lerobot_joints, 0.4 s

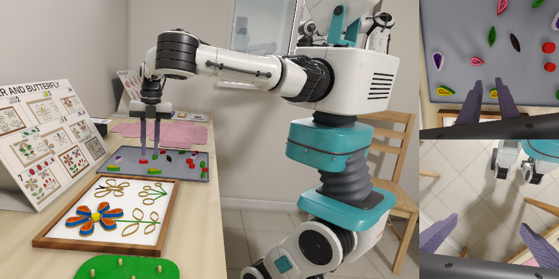R joints -16 138 44 124 -41 80 -125, 312 -203 273, 0 0 -100, 0 100 0, 128. L joints 111 73 -120 98 -85 80 -6, 431 435 63, -1 1 -100, -50 -87 0, 27. Torso joints 320. Base. Camera -318 856 370, 71 -65 -28, -65 -75 9
{"right_j1.pos": -15.8, "right_j2.pos": 137.9, "right_j3.pos": 44.5, "right_j4.pos": 123.5, "right_j5.pos": -41.5, "right_j6.pos": 79.6, "right_j7.pos": -125.2, "right_grip.pos": 100, "left_j1.pos": 111.1, "left_j2.pos": 72.7, "left_j3.pos": -120.0, "left_j4.pos": 98.1, "left_j5.pos": -85.2, "left_j6.pos": 80.3, "left_j7.pos": -6.5, "left_grip.pos": 21, "t1.pos": 320.3, "forward.pos": 0.0, "left.pos": 0.0, "turn_left.pos": 0.0}

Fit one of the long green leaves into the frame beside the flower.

{"right_j1.pos": -15.8, "right_j2.pos": 137.9, "right_j3.pos": 44.5, "right_j4.pos": 123.4, "right_j5.pos": -41.4, "right_j6.pos": 79.7, "right_j7.pos": -125.2, "right_grip.pos": 100, "left_j1.pos": 105.7, "left_j2.pos": 57.3, "left_j3.pos": -120.4, "left_j4.pos": 88.0, "left_j5.pos": -80.5, "left_j6.pos": 73.4, "left_j7.pos": -16.4, "left_grip.pos": 21, "t1.pos": 319.8, "forward.pos": 0.0, "left.pos": 0.0, "turn_left.pos": 0.0}
